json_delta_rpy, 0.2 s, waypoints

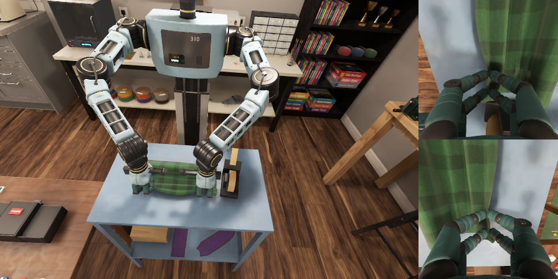R 571 -104 40, 0 0 -100, 100 0 0, 0, tips 19 -9 129, 19 5 128, -19 8 128, -19 -7 128. L 566 116 41, -1 0 -100, -100 1 1, 0, tips 18 9 129, 19 -7 129, -19 -8 129, -19 8 129. Base. Camera 921 107 696, -69 2 -73, -4 100 6

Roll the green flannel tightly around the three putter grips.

{"right": {"position": {"x": -17.9, "y": -0.5, "z": 22.2}, "rotation": {"roll": 0.1, "pitch": 0.1, "yaw": 0.5}, "thumb": {"thumb_x": -0.1, "thumb_y": 25.6, "thumb_z": -15.7}, "index": {"index_x": 0.0, "index_y": -36.6, "index_z": -30.7}, "middle": {"middle_x": 0.0, "middle_y": -36.8, "middle_z": -30.0}, "ring": {"ring_x": 0.0, "ring_y": 35.7, "ring_z": -28.9}}, "left": {"position": {"x": -15.3, "y": 0.3, "z": 21.8}, "thumb": {"thumb_x": 0.0, "thumb_y": -25.1, "thumb_z": -16.1}, "index": {"index_x": 0.0, "index_y": 36.8, "index_z": -30.9}, "middle": {"middle_x": 0.0, "middle_y": 37.8, "middle_z": -31.0}, "ring": {"ring_x": 0.0, "ring_y": -36.9, "ring_z": -31.0}}, "base": {"forward": -0.2, "left": 0.1, "turn_left": 0.0}}
